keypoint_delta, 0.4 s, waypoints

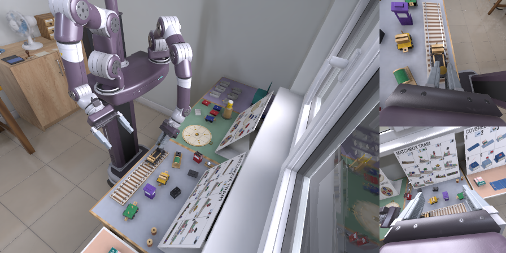R -212 577 536, 69 54 -48, -58 3 -81, 94. L -82 811 720, -49 73 -48, -70 0 71, 18. Base. Camera 891, 6 68 73, 100 -9 0

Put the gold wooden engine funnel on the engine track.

R500500501500500499500500499 L499500501491500508513500488 B500500500
